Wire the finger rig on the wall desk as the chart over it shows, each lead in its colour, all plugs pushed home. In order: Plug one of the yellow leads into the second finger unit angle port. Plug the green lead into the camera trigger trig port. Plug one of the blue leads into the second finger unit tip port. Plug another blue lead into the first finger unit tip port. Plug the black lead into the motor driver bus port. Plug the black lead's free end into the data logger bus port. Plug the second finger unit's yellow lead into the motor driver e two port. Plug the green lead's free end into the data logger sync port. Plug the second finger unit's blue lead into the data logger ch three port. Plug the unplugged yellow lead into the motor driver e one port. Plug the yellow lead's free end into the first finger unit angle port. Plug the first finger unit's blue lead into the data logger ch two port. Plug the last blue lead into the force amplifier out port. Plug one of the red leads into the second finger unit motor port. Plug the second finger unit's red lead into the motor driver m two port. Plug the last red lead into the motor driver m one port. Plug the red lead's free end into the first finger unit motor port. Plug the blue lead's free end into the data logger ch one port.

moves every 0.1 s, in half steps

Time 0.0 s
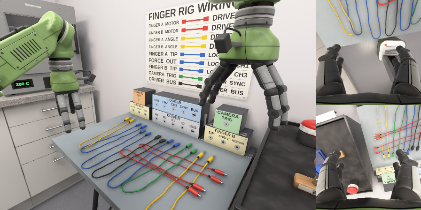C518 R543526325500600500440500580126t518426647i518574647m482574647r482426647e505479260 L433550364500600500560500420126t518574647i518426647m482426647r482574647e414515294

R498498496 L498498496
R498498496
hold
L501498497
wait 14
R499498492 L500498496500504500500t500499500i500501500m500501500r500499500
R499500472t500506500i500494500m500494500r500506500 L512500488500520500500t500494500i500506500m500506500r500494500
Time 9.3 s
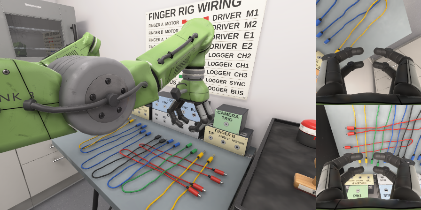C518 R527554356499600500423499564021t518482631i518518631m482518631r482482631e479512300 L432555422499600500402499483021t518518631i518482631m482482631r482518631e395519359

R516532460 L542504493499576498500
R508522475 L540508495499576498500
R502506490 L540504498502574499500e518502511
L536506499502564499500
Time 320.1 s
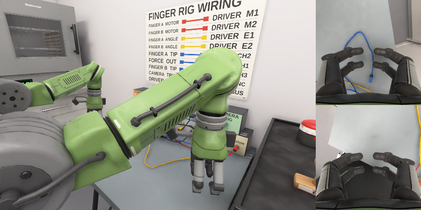C518 R529571322500600500514500599020t518482630i518518631m482518631r482482631e466528283 L430584421492600496452499588021t518518631i518482630m482482630r482518631e395530358

L579512543508492488500
L565510536507494489500
L542506525505496490500
L519502513503498495500
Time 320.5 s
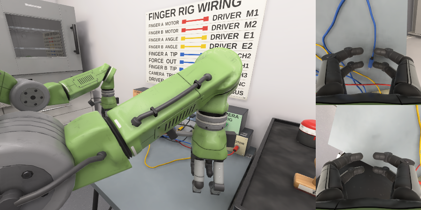C518 R529571322500600500514500599020t518482630i518518631m482518631r482482631e466528283 L443586429498600499448499586021t518518631i518482630m482482630r482518631e401532366

hold
hold
hold
L502500493e500514497
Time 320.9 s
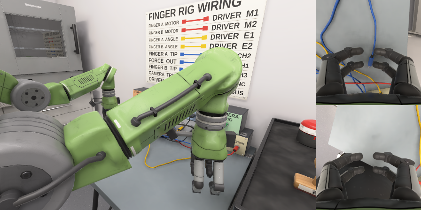C518 R529571322500600500514500599020t518482630i518518631m482518631r482482631e466528283 L444586430499600500448499585021t518518631i518482630m482482630r482518631e402532366

L504504489e499514496
L503516492499500498500
L500524494
L504526489
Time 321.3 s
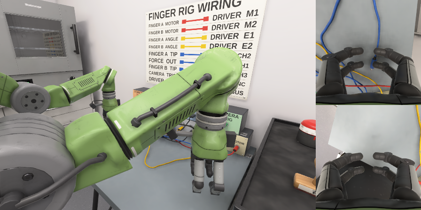C518 R529571322500600500514500599020t518482630i518518631m482518631r482482631e466528283 L445589428500600500448500585021t518518631i518482630m482482630r482517630e401534365

L510520478
L515518469
L516514466r500504505
L512512477r500506506
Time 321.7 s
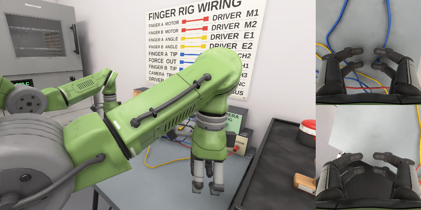C518 R529571322500600500514500599020t518482630i518518631m482518631r482482631e466528283 L448590423501600501447499585021t518518631i518482630m482482630r482514627e401536362

Lr500506507
Lr500506507
L496512498r500507507
L496512498r500508506
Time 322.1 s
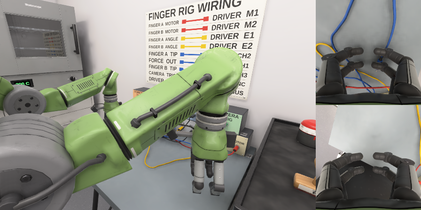C518 R529571322500600500514500599020t518482630i518518631m482518631r482482631e466528283 L449590422501600502447499585020t518518631i518482630m482482630r482515629e401536362

Lr500508506
L496496498r500509506
L497472500494500502500r500509506
L498464501494500502500
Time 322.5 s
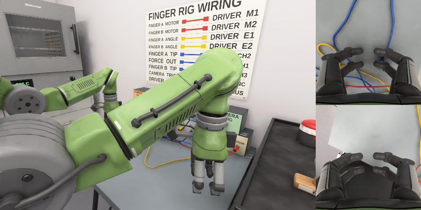C518 R529571322500600500514500599020t518482630i518518631m482518631r482482631e466528283 L449588422500600500448500585020t518518631i518482630m482482630r482522635e401535362

L498474501r500499498
Lr500495496
Lr500495496
hold
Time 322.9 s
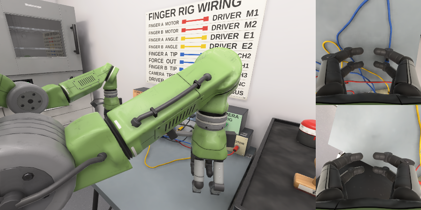C518 R529571322500600500514500599020t518482630i518518631m482518631r482482631e466528283 L448585422499600499448501585021t518518631i518482630m482482630r482520632e402533363

hold
L497500508
L491500523500498500500
L487502540
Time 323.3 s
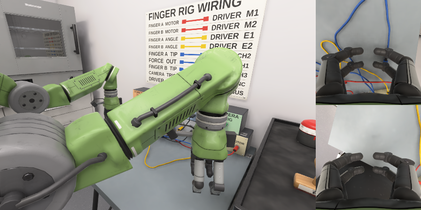C518 R529571322500600500514500599020t518482630i518518631m482518631r482482631e466528283 L448585424499600499447501585021t518518631i518482630m482482630r482519631e402533364

L483502551502498499500
L483502551
L485500544
L489500530503498500500
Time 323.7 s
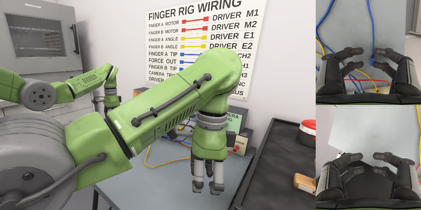C518 R529571322500600500514500599020t518482630i518518631m482518631r482482631e466528283 L445586435500600499446501584021t518518631i518482630m482482630r482519631e404532371

hold
hold
hold
L499502498
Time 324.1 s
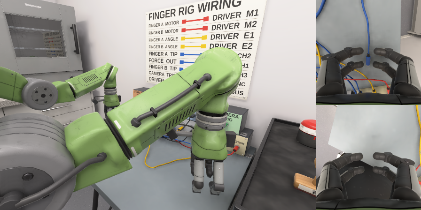C518 R529571322500600500514500599020t518482630i518518631m482518631r482482631e466528283 L444586436500600500446500584021t518518631i518482630m482482630r482519631e404532371

L499512498500502500500
L497524497
L497530497502502499500
L499528498
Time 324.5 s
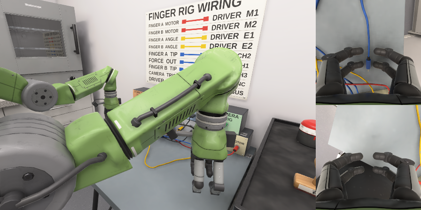C518 R529571322500600500514500599020t518482630i518518631m482518631r482482631e466528283 L444590436500600500447500585021t518518631i518482630m482482630r482519631e404533371

L499516498
hold
hold
Lt500498500i500502500m500503500r500497500
L497502497t500496500i500505500m500505500r500495500
